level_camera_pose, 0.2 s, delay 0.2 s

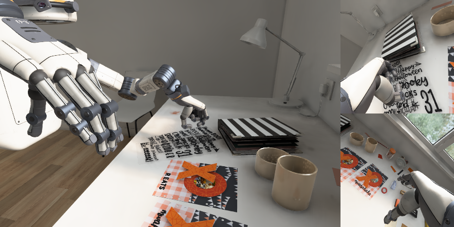R -128 112 246, 0 100 0, 97 0 -25, 96, tips 15 -12 123, 21 106 124, 4 106 125, -13 107 122, -28 104 102. L 79 315 697, 0 100 1, -91 0 -42, 10, tips 17 -28 105, 18 -63 106, 6 -43 73, -10 -40 65, -22 -39 59. Camera 1132, -1 34 94, 100 3 0
R468528311500600500597500475096t500500500i500500500m500500500r500500500l500500500 L520579424500600501409500458010t500500500i500500500m500500500r500500500l500500500

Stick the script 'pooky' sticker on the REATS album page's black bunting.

R464528308500600500597500475096 L521587422500600501415501448013t500501501i499495502m500500501r500500501l501500501
